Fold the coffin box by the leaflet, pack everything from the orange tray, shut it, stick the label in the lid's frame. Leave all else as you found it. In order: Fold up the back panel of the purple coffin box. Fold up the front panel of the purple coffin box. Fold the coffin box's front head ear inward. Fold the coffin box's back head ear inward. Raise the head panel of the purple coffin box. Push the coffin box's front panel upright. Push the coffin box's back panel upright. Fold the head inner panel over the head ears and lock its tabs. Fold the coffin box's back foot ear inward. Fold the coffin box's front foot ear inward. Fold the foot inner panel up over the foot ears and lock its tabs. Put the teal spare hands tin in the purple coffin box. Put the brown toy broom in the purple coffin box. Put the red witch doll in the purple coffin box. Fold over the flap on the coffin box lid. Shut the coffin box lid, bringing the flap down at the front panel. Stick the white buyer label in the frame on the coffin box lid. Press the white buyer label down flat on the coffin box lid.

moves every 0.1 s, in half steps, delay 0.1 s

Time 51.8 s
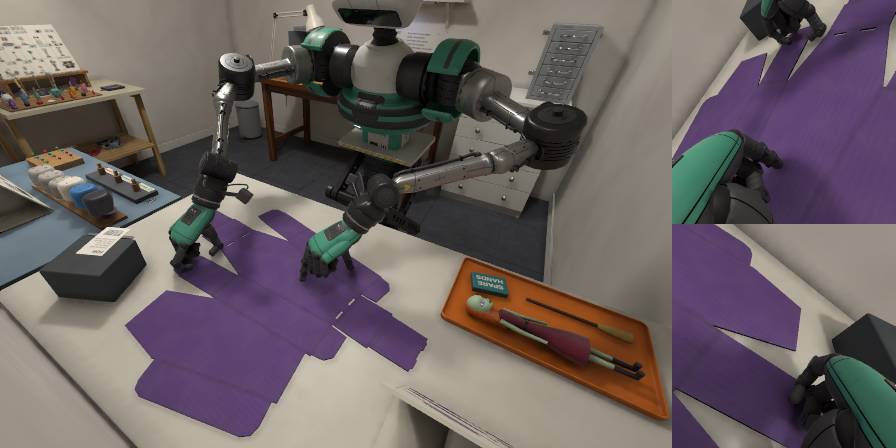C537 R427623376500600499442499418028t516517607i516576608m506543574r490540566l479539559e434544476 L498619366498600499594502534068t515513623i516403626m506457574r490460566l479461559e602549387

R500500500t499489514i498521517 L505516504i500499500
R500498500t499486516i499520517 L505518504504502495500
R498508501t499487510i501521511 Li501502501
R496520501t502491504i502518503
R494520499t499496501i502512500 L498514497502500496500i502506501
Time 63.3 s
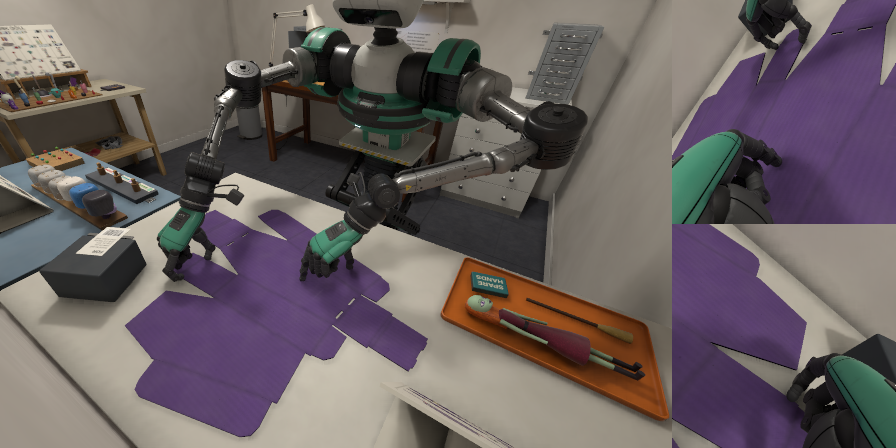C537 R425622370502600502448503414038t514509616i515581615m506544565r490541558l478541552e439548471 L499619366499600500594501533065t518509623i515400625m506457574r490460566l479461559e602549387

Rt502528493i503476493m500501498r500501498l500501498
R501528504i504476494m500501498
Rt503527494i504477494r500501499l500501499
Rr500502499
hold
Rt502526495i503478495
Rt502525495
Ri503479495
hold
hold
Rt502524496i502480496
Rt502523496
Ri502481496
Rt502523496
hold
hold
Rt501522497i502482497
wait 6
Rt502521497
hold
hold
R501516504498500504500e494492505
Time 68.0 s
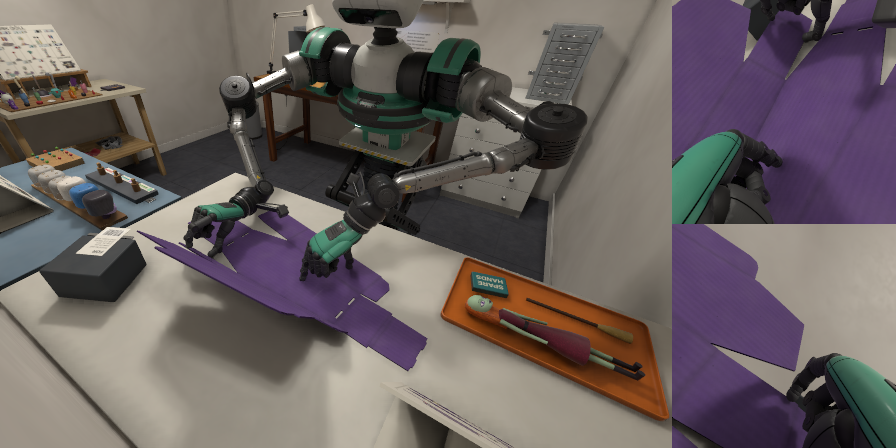C537 R428613375458559431469419450037t515511617i516582616m506545563r490543556l478542551e429561489 L499619366499600500594501533065t519508623i515401625m506457574r490460566l479461559e602549387

Li500505501
Rt503530489
hold
hold
Li501506501
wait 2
Li501507502
hold
Li501508502
hold
R498518497498502501500t501521495i502480494
R494518492511502494500t500505499i500495499
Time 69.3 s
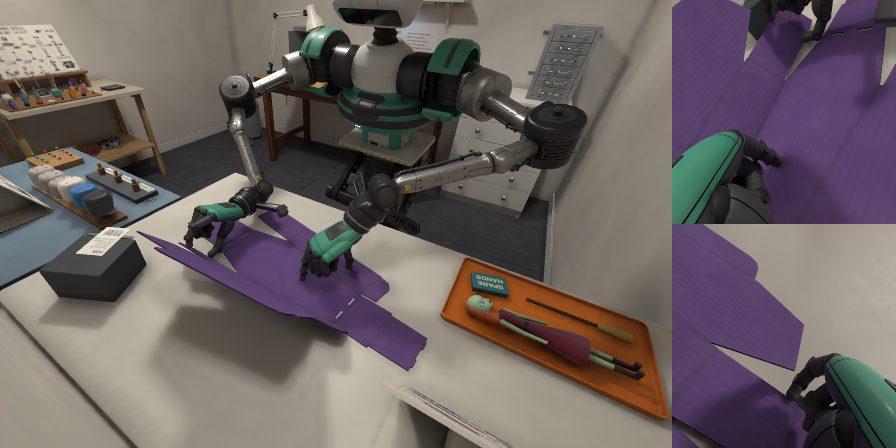C537 R428613375459559431470419449037t516511617i516582616m506545563r490543556l478542551e429561489 L499619366499600500594501533065t519508623i515401626m506457574r490460566l479461559e602549387

R492520486522500486500t500499501i500500501
R491518484530500483500t500498503i500500503
R489516486531500482500t501497505i501501505e499470488
R489514486531502482500t500495506i500503505e501464482
R490514487533502481500t501493505i500504506
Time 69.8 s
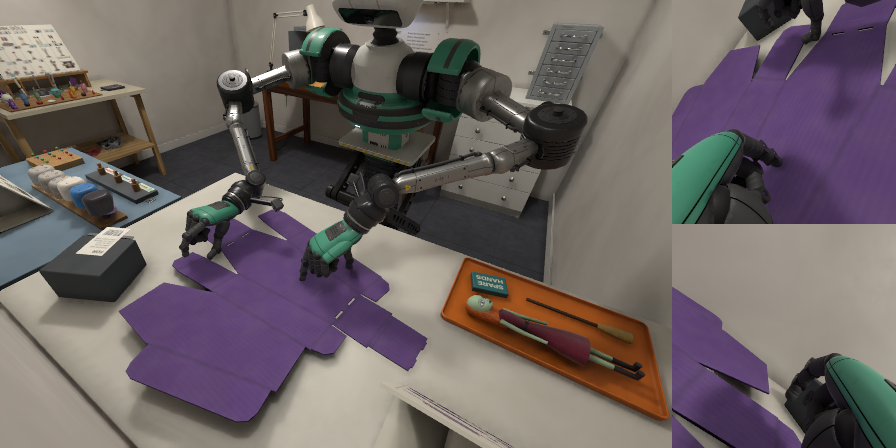C537 R427615374468578447460438433037t516513619i516585620m506545563r490543556l478542551e428554487 L499619366499600500594501533065t519508623i515401626m506457574r490460566l479461559e602549387

R492514489533500481500t501492504
R493506490534498479500t500491502 L502510499
R500484497534498479500t498491500 L502494499
R518464507531496482500t501490499e503434490 L502470499
R553458521519486488500t501495500i500501501m500500502r500499501l500499501e496444505 L502438499503498498500t497502500
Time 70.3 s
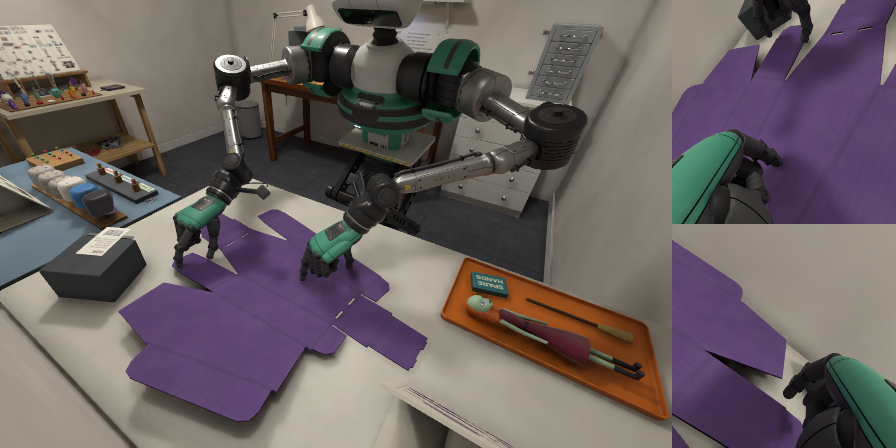C537 R427615373483595472452468419044t515507624i516588625m506545563r490543556l478542551e429542483 L499618366500600500594500533063t519508623i516405626m506457574r490460566l479461559e603549387

R584474532511476494500t500498501i500502501m500499506r500499502l500500503e492464516 L505418496506494501500t496503500i499494499
R601492539505470496500m500498507r500498506l500499503e490484520 L510430490514484502500t497503500i499488497
R602500536502468499500m500499507r500499504l501498506e490494517 L512452483522476503500i499488497
R601504535502468499500t499499500m500500505r500497504e492494513 L515468476529470506500
R602506536502468499500m500500504r500498503l500500503e496496508 L518476477529470506500
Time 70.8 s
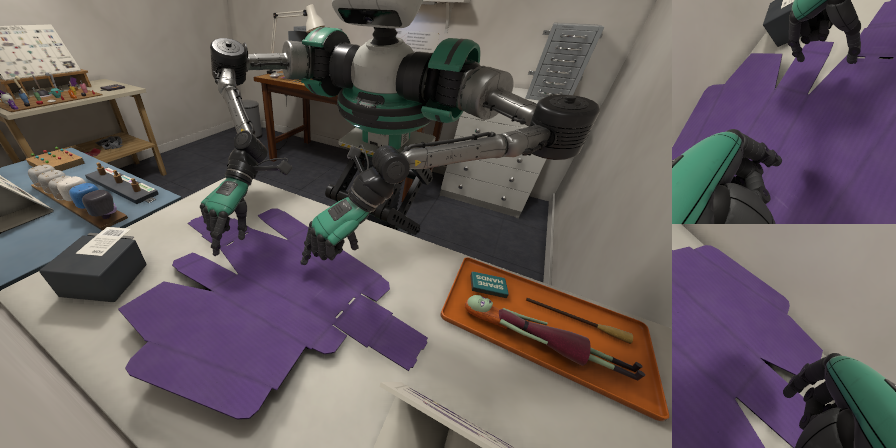C537 R449610381492597476470475408048t515504624i516590626m506543571r490541561l478540556e427537487 L501602364497599512590497544070t515512623i515397625m506457574r490460566l479461559e606544388

R603504535502468499500r500499503l500500502e498496504 L517480480529470506500
R605502537502468499500r500500502e502498499 L517478480528470507500
R605504537502468499500r500500502e504500492 L514482479529470506500
R602502536502468499500r500501502l501500501e506498491 L512484476528470507500
R602504536502468499500e506500488 L508490474528470507500
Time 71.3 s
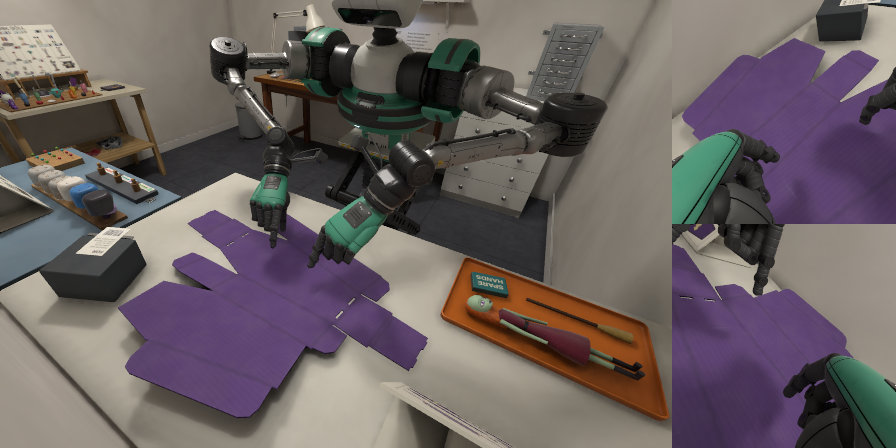C537 R477611391499597476499476403049t515503624i516590626m506543574r490539565l478539559e427536486 L505597359484592536574487566071t515512623i515395624m506457574r490460566l479461559e609544389

R591502532500470497500e508500487 L507490472526470508500
R557502520 L503494470526470511500
L499496468524470512500
R500500500500500500500 L494500465524468512500
L488504464524468512500
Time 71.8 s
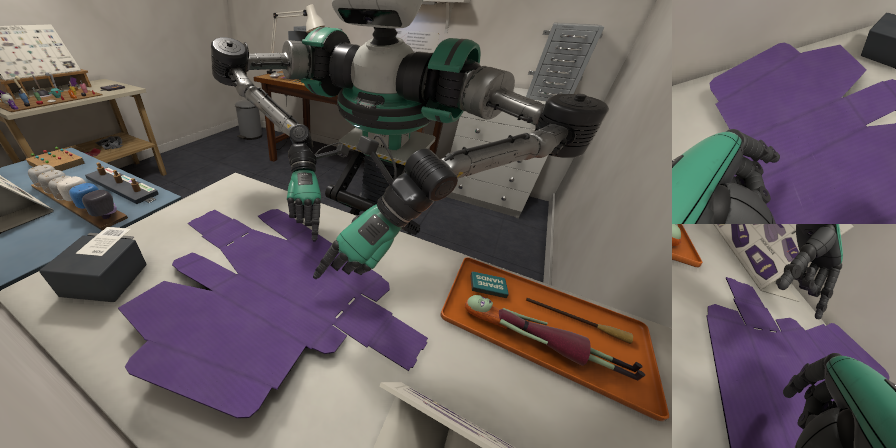C537 R490611396503597477511477403049t515503624i516590626m506543574r490540566l479540559e428536484 L504595353467581548559478578071t515512623i515395624m506457574r490460566l479461559e609545390

L484508462522468513500
L482512459521468514500
L478514457520468517500
L478516457520468517500
L476516458519468516500
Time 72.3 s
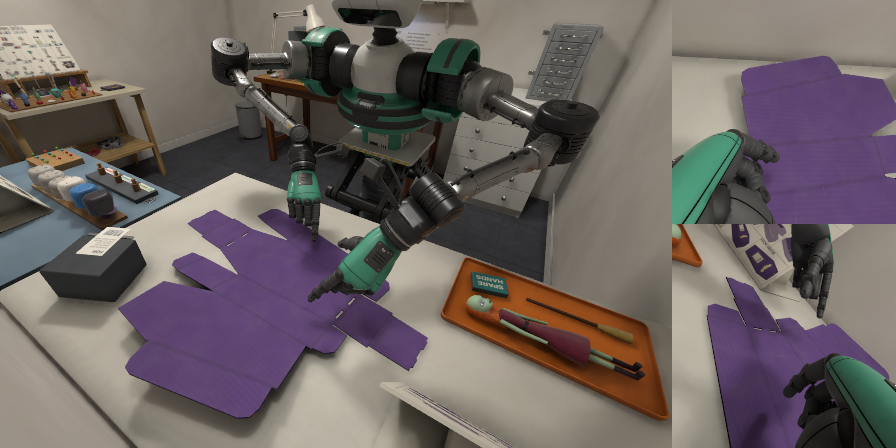C537 R490611395503597477511476403049t515503624i516590626m506543574r490540566l479540559e428536484 L499597342441564550538467587071t515512623i515395624m506457574r490460566l479461559e605548388

L476514458519468516500
L476514458521468514500e475510493
L480514463518472514500e478506494
L487508480512482509500e488504497
R500500500
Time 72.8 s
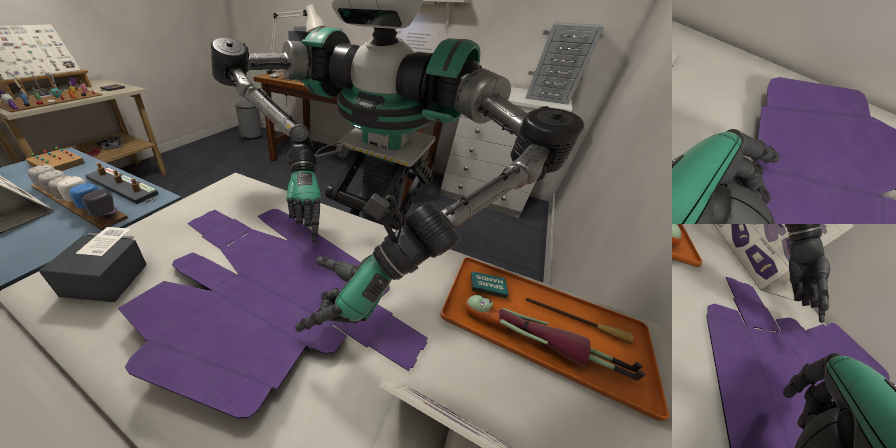C537 R490612395503597477511477403049t515503624i516590626m506543574r490540566l479540559e428537484 L493600332424549542521457588071t515512623i515395624m506457574r490460566l479461559e600551387

L500498500
hold
hold
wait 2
R501498502
hold
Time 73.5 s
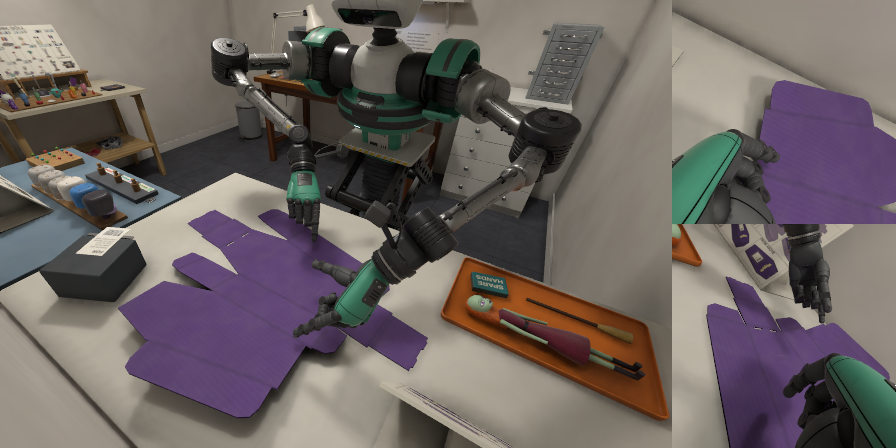C537 R490612395503597477511477403049t515503624i516590626m506543574r490540566l479540559e428537484 L493599332423548542521457588071t515512623i515395624m506457574r490460566l479461559e600551387

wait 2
Rt501500500i500502499
Rt522513501i501513497m499500510r500500502
Rt548538492i504528491m498516537r499503524l500498508
Rt555563474i508541481m497563550r495536552l495511533
Rt532577457i509536478m499605520r492588540l486548543
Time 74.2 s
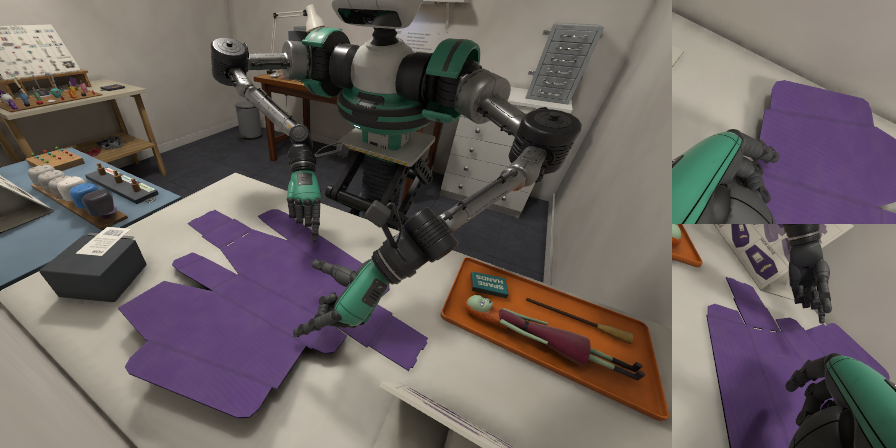C537 R490611396503597477511477403040t550524623i518610621m505548599r490539580l479538564e428536484 L493599332423548542521457588071t515512623i515395624m506457574r490460566l479461559e600551387

Rt497568456i507523483m500590494r494596511l480578521
Rt483541473r497567484l483569496
Rt484517490i502506494r500525484l492539482
Rt491506498i501504496m500506494r500509492l501510492
R501512502t494503500r500505495l501506495
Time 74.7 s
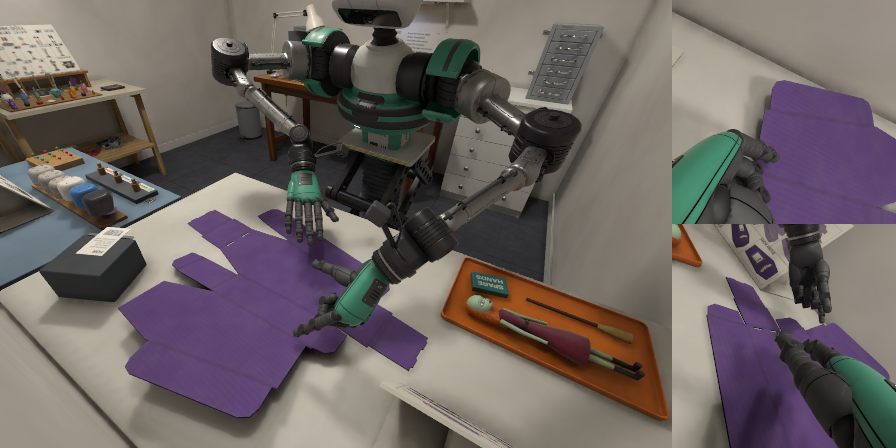C537 R490611396503597477511477403029t560601576i526641599m504648606r483640602l458618589e428536484 L493599332423548542521457588071t515512623i515395624m506457574r490460566l479461559e600551387

R502550499r500504496l501504496
R502584499t498501499m500502498l500503497e508560487
R502592499500498500500t502500499
R502578499t501500499l500499500
R500560500l500499500
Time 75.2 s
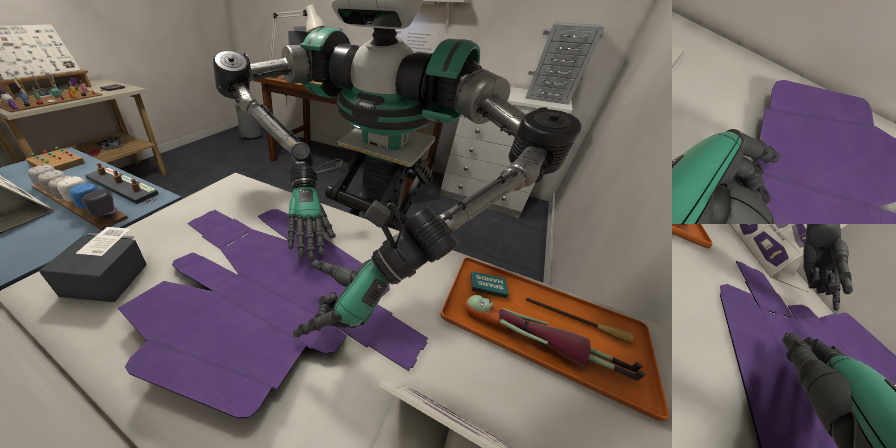C537 R490627395503597477512477403030t556604575i527643597m504653602r483644598l460621588e430549482 L493600332423548542521457588071t515512623i515395624m506457574r490460566l479461559e600551387

R497542510l500502497
R491522532500500500500t499500500m500499501
R483514555i500499500m500499502l499504495e479502538
R477510567504498499500i500499501m500496505r499498502l499503496e473492547
R477508570i500497503m500495506r499498503l499503496
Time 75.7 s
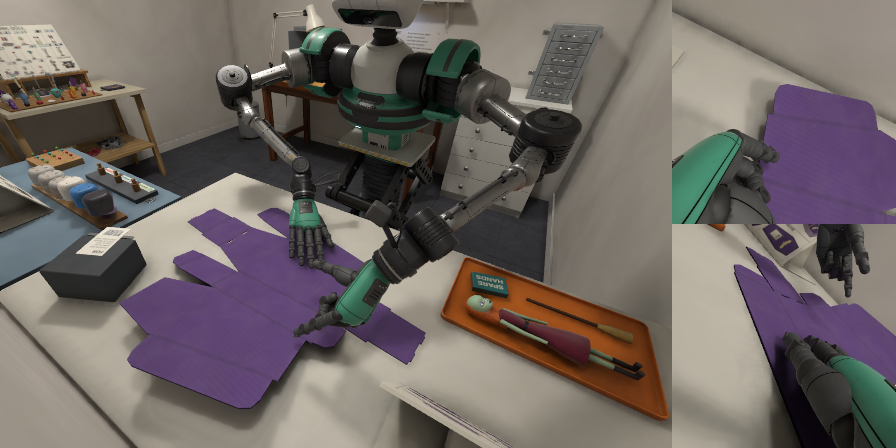C537 R488633403503597475513475404033t555604574i527646594m505657597r483647594l461621587e427553490 L493599332423548542521457588071t515512623i515395624m506457574r490460566l479461559e600551387

R477508570504498499500i500498503m500495506l499502496
R477508570504498499500i500497503r499497504l500500499
R477508570i500497504l500499500
R481506562507498500500i499496505m499495507l500499501
R487506540i499497504m499494507r500496505l499502497
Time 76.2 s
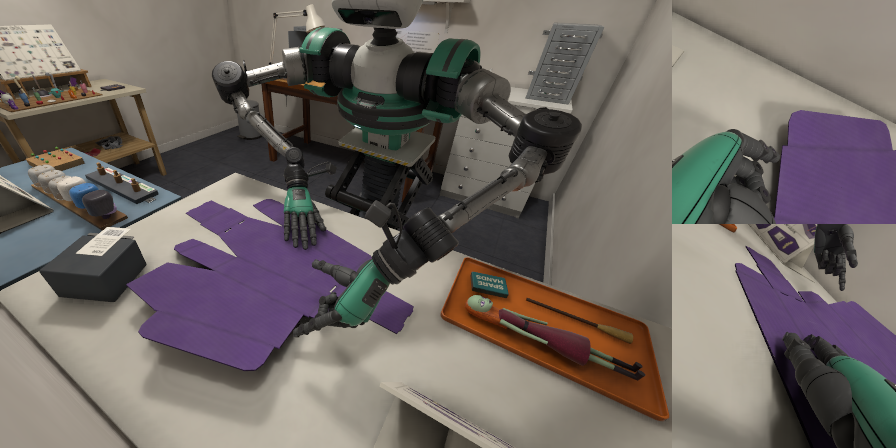C537 R483633417504597474515474405032t555604574i527645595m505657598r482647595l461620589e421553505 L493599332423548542521457588071t515512623i515395624m506457574r490460566l479461559e600551387

Ri499496505m499493509
R499510506m500494507r501496505l499503496
Ri500496505m500493508r501495505l499503496e500492490
Ri500496504m500494507
Rm500493507
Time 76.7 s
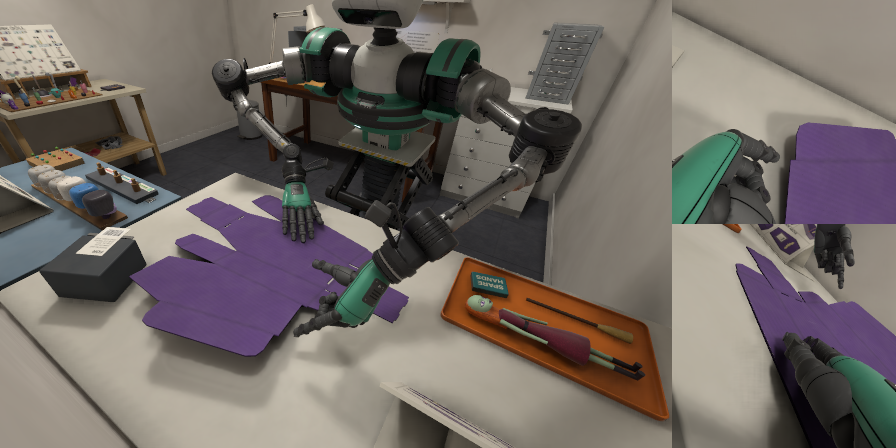C537 R482633420504597474516474405032t555604574i527644596m504656599r482646596l460621588e420553507 L493599332423548542521457588071t515512623i515395624m506457574r490460566l479461559e600551387

Rm499493508l500502497
R499510506i499496505m499492509 L502514509
Rm499491510r501495505 L504534519500498500500
L506552528500496500500
L504554529
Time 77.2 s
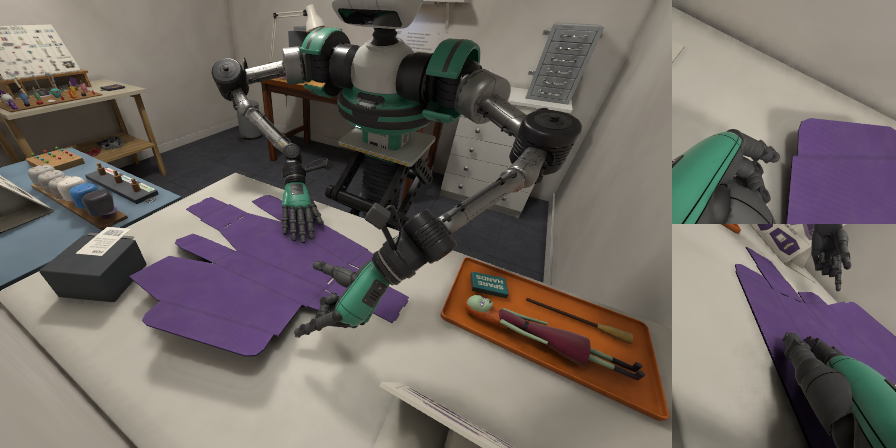C537 R482632420504596474516474405031t555604574i527644597m504655600r482645597l461621588e420553507 L493605335423548541520457588071t515512623i515395624m506457574r490460566l479461559e601553387

Rm500490510r501495506 L491540529500498500500
Rr501495506 L472518526
Rm500489511 L455500526
Ri500496503r501496505 L454494525e473488490
Rr501496504 L470480523499504498500e485482494
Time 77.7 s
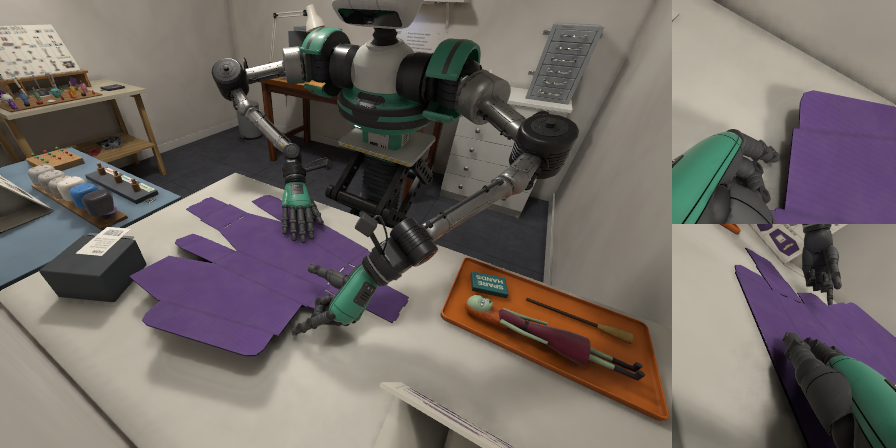C537 R482632420504596474516473405030t555604574i527643597m504654601r482644598l461621588e420553507 L487610342422548540519457588071t515512623i515395624m506457574r490460566l479461559e598553387

L492462519497506500500
Rr501497504 L508448524494512499500
Ri499496504 L518438534494518499500
Rm500489511 L527442547492524499500
Rr501497503 L536446558489530498500i502502501
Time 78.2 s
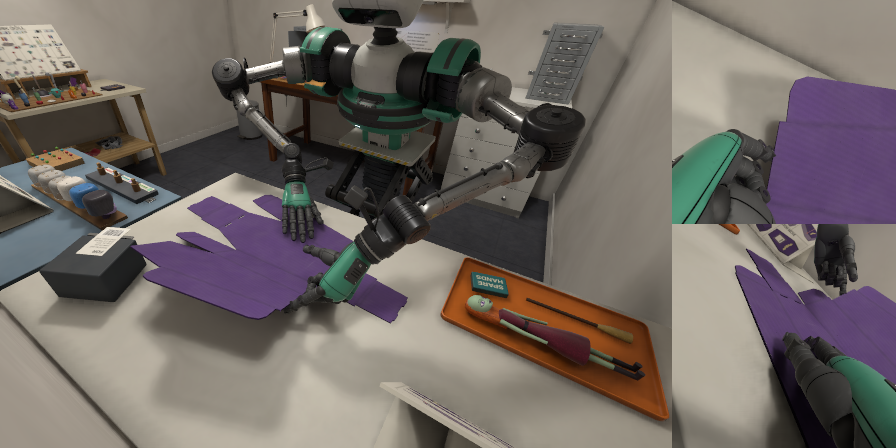C537 R482632420504596473516473405029t555604574i526642598m504654601r482644599l461621588e420553507 L489598349427551546528461588073t515512623i514392623m506457574r490460566l479461559e605548388

Ri500496504 L543456565488536497500i502503501
L545460564486540498500i502504502
Ri500497504 L543482565487542500500i501505502
Rr501499501 L542508566487544500500
Rr501499500 L538530561487544500500
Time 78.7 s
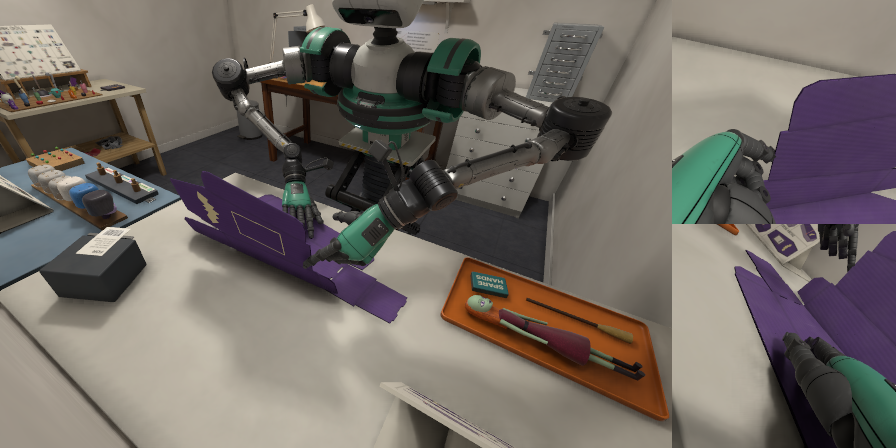C537 R482632420504596473516473405029t555604574i527641599m504653602r483643600l461621588e420553507 L500591363442558558551470581071t516512623i515394624m506457574r490460566l479461559e616547393

Ri500499501r501499500 L536540548488544501500
Ri500500501r501499499 L532544536490542500500
Rm499491510 L528548527491540502500e496508498
Ri500500501r500500498 L522550523491536502500
Ri500499500r500499499 L519546518493532500500i499502501
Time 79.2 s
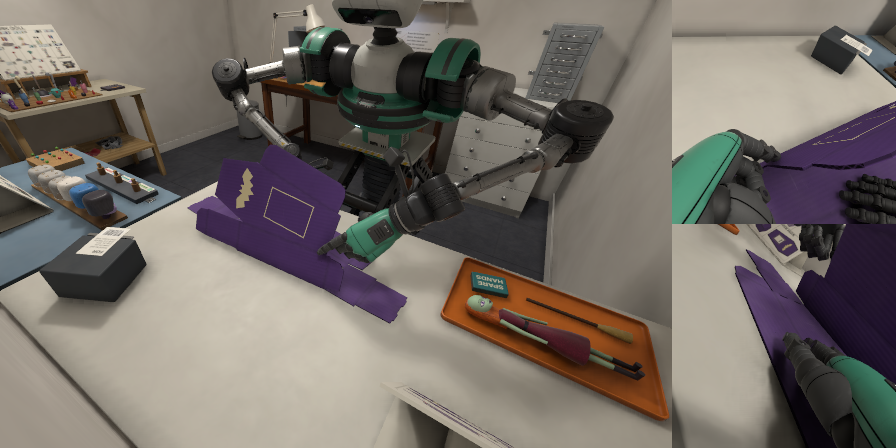C537 R482632420504596473516473405030t555604574i527644597m504655601r483644597l461621588e420553507 L509603375466565568578479559071t516512623i517395624m506457574r490460566l479461559e617549394

Ri500499501m500489511r500501497 L516540515494526499500
Rm500488512r499502497 L512534513494520499500i498501500
Rm500488511r499501500 L510528510496514498500
Rm500489510r499502500 L504522509
Ri501500499m500490510r500500502 L500518507504504495500i496507502
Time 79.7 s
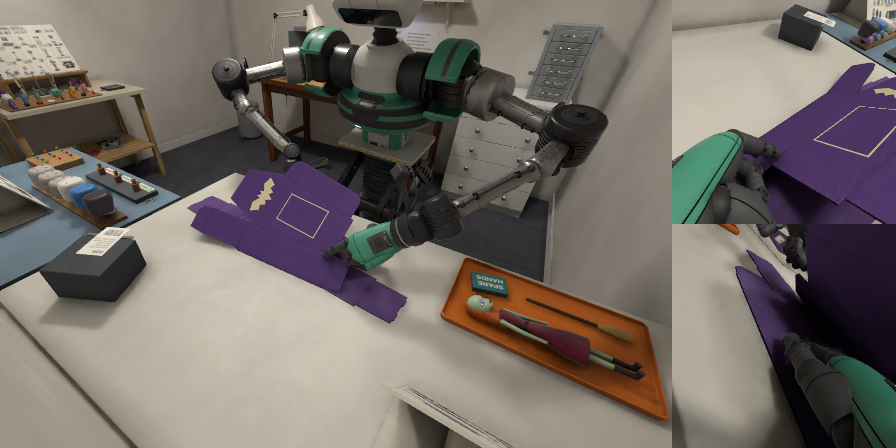C537 R482632420504596473516473405030t555604574i526643598m504654601r482646595l461621588e420553507 L512608376475568568586483548074t516512623i518390622m506457574r490460566l479461559e616551394

Rm501489510r500499503 L500518507i496509503
Ri501500499m501489511 Li495510503
Ri501500499 L498510504507498492500t500492501i496510503
Ri501500498m501488512r500500499 L488490494508484491500t499491501i496514503
Ri501500498r500499500 L478474484513472490500t500492501i497515503
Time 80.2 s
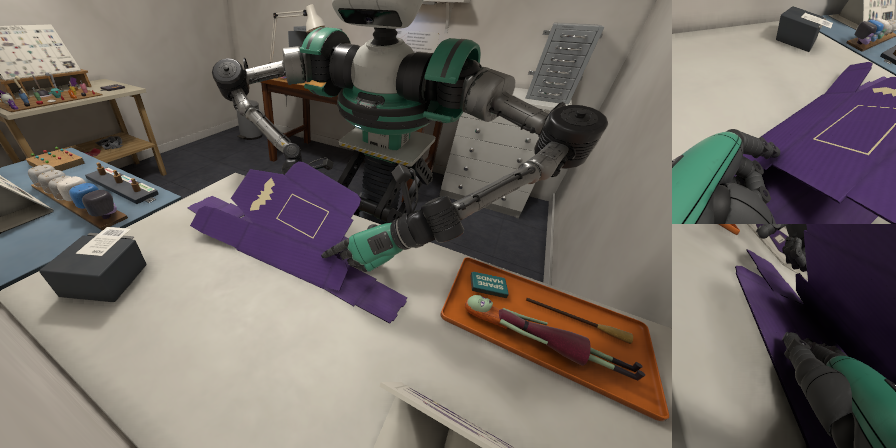C537 R482632420504596473516473405030t555604574i527643598m504654601r482646597l461621587e420553507 L511607376472567569584482551065t516506624i517394624m506457574r490460566l479461559e617551394

Ri501501497 L472466476514464492500t499494500
Ri501501496 L470466470512460496500t500498500i499505501
Ri501502495 L470474470512460499500t500491501i500508501m500500499r500500499l500499499
Ri501503494m500488512r500501498 L469484468512462499500t500493501i500507501m500500497r500500498l500499498
Ri499500500r500501498 L467496462512462499500t500492501i500508501r500500497
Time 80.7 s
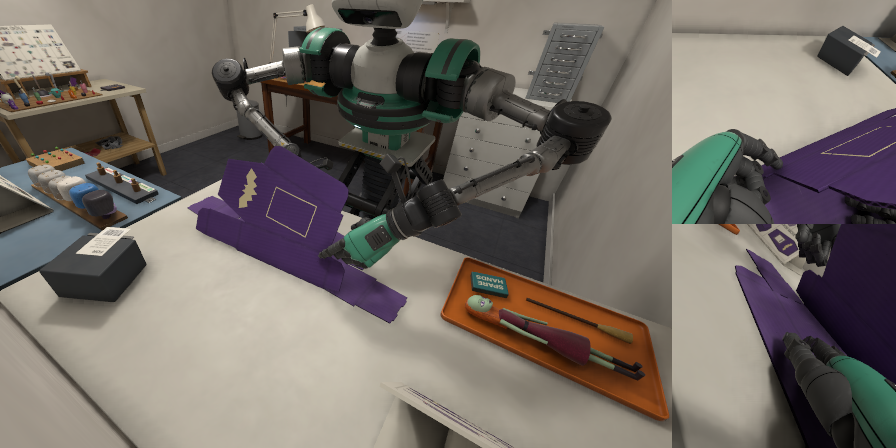C537 R482632420504596473516473405031t555604574i528645593m504654601r482645598l460622587e420553507 L504600369452561564563473573048t515496625i515408626m506457573r490460565l479461558e616549393

R502506499i499500502r500501498 L477502452512462499500t500504499i500498499m500500501r500500501l500500501
R504490489r500501498l499503496 L509508436512468499500
R503474480509502498500i500498503m500488512r500501497 L542508429507478500500t500506499r500500502e512494506
R490464487513512498500r499503495l500502498 L558496447498500497500i500499500
R476464501518524497500m500492507r499503496l500501498 L555482477487518492500
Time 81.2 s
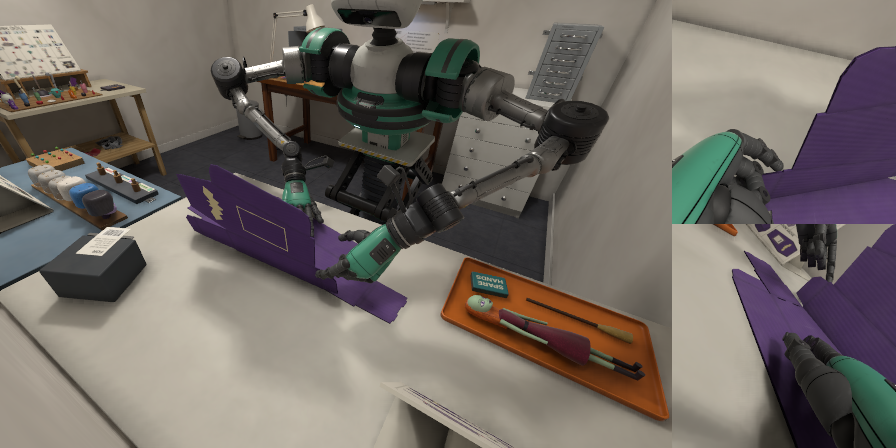C537 R482628418504597476513476404025t555604574i527644597m505644611r483644599l460623585e420549505 L507601355441557556547468582053t515499624i515406625m506457574r490460566l478461559e617548394

R463466517518534497500m499498502l500502498e497456502 L543472501481530492500
R458468524518536497500m500507494r500502497l500500499 L536472511478532491500
R456468525516538498500m500509492r500502498l500499501 L534472515480534490500
R458468524515538496500m500508492r500503497 L535472514480534490500
R458470524515538496500m500506493r500502498 L532474513481534492500
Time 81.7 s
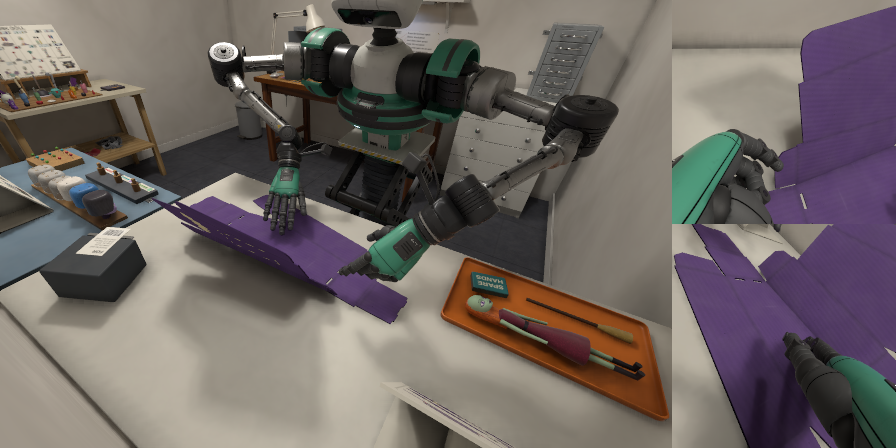C537 R473621423502599488485488402027t555604574i527643597m504648608r482644599l460623584e419540508 L516595357459570558563476573053t515500624i515407625m506457574r490460566l478461559e620545396

R458472524516536495500r500502497 L529476516481534492500
R458470524518536497500r500501499 L523478518480536493500
R458470524516536498500e500474513 L517482520480536493500
R457470522516538498500e500472510 L511486522481534494500
R457472522515538496500 L505488524480534497500
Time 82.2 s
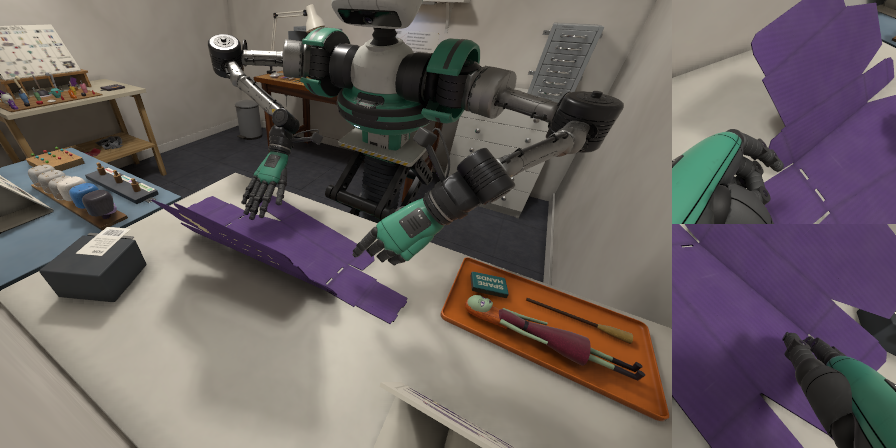C537 R462613429504600500454502411030t555604574i527643597m504653602r482646596l460623585e418535513 L523590361481582554581482555053t515500624i515407625m506457574r490460566l478461559e621544396

R458472524515538496500 L499492526480534497500
R461474521513532498500 L493494528480536497500
R477484512509518498500 L489496528482534499500
R492494503504506499500 L484500529481536502500
L480502530481534502500
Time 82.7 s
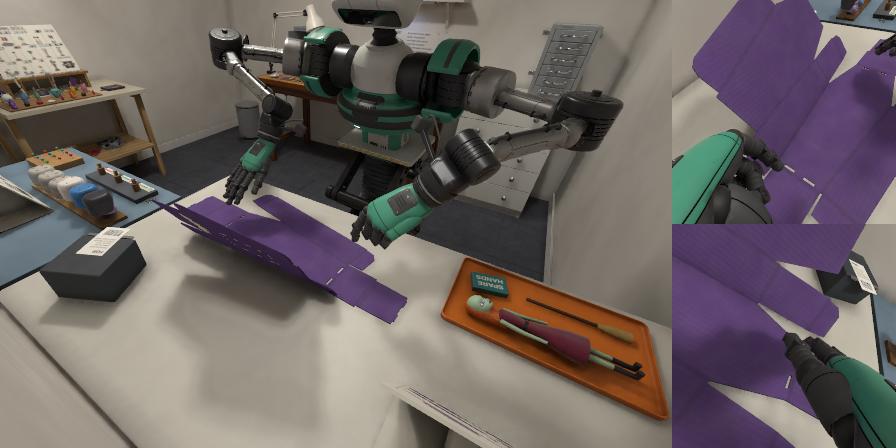C537 R454608434508599508434512426030t555604574i527643597m504653602r482647596l460623585e418532515 L523589367498591542594488532053t515500624i515407625m506457574r490460566l478461559e619544395

L475506531481536502500e482494489
R500500500 L471506531481536502500
L468508531482536503500
L467510532482534503500
L463512530482534503500
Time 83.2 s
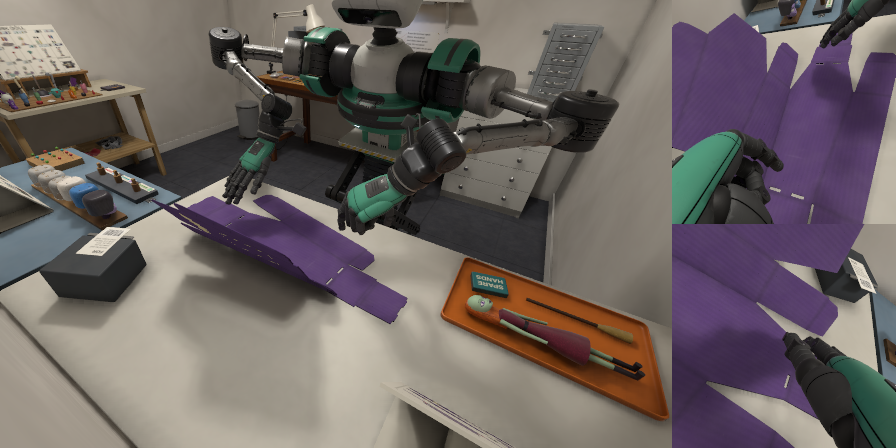C537 R454608434508599509434512426030t555604574i527643597m504653602r482647596l460623585e418532515 L517591374507596526600492503053t515500624i515407625m506457574r490460566l478461559e614544392

L457514529484534505500
L451516529483536508500
L444518525483536508500
L436522521484536509500
L426528518486534511500
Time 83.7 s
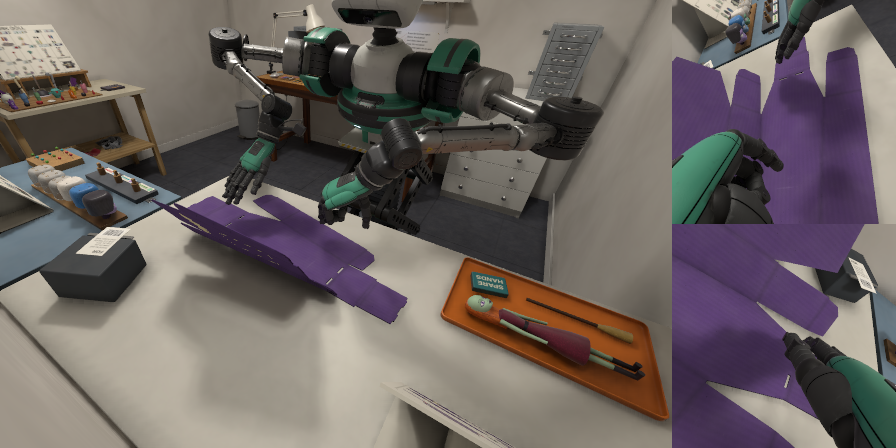C537 R454608434508599509434512426030t555604574i527643597m504653602r482647596l460623585e418532515 L503595380507600507595495470053t515500624i515407625m506457574r490460566l478461559e602546387

L420532517487534512500e430514483
L416534515487534512500
L416534515485536514500
L416532515485536514500
L428528514487530512500
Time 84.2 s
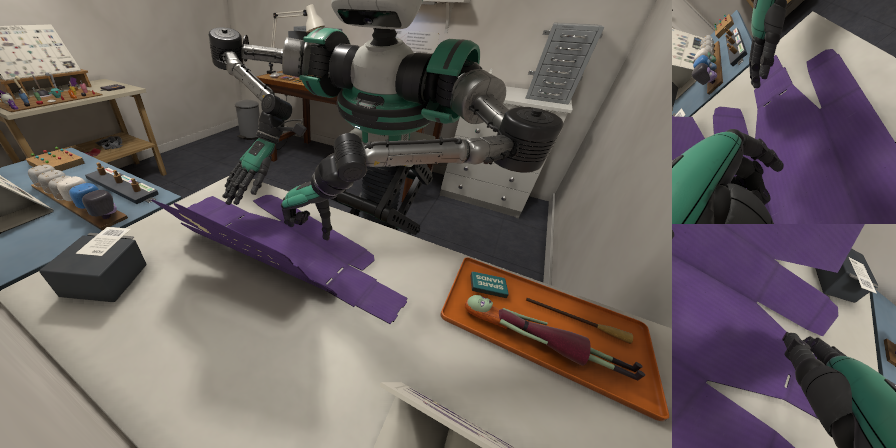C537 R454608434508599509434512426030t555604574i527643597m504653602r482647596l460623585e418532515 L484603383498600495584499446053t515500624i515407625m506457574r490460566l478461559e583551384

L456516508493518508500
hold
hold
hold
hold
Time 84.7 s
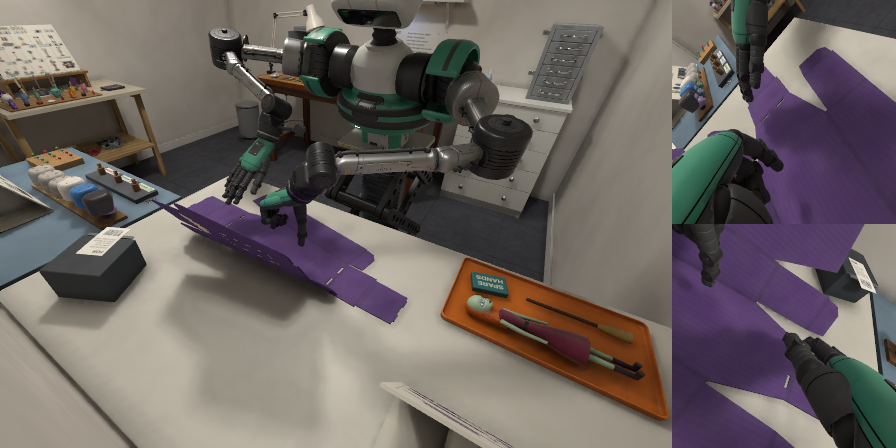C537 R454608434508599509434512426030t555604574i527643597m504653602r482647596l460623585e418532515 L476606384493599491577500437053t515500624i515407625m506457574r490460566l478461559e578553384

hold
Rt501500500
Rt515488507i497494507m499488511r500495505
Rt523462524i492482517m499446524r502464523l501489510
Rt509432541i490470523m500404503r505416514l507453519 L500500500
Rt471412544i492469519m502407463r507402473l516422497
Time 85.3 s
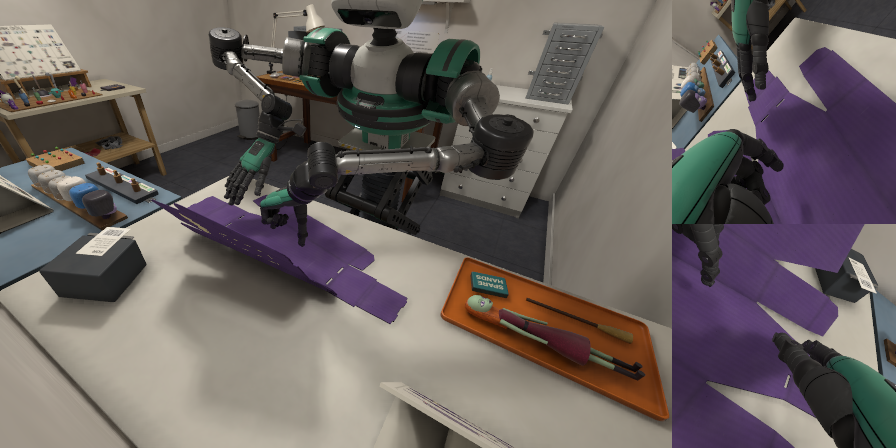C537 R454608434508599509434512426027t576571596i520627613m503599625r484608619l462608597e418532515 L476606384493599491577500437053t515500624i515407625m506457574r490460566l478461559e578553384

Rt441418527i495478511m503445453r506432452l517430469
Rt452447509m502484469r503476456l519465460
Rt470473498l509494476
Rm500499495l500500490
Rt493496499m500500496r500500498l500500496
